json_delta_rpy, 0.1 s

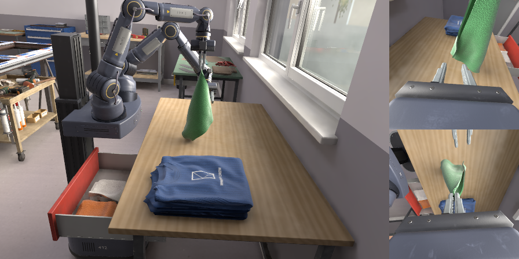R 489 -79 1173, 3 -17 -98, 100 -2 3, 3. L 542 32 974, 8 -88 -46, -100 -8 0, 37. Base. Camera 424 -1348 1421, 4 91 -41, 100 -1 7

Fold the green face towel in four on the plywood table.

{"right": {"grip": 0.00}, "left": {"position": {"x": 1.4, "y": -7.6, "z": -2.6}, "rotation": {"roll": -0.3, "pitch": 0.0, "yaw": 0.6}}}
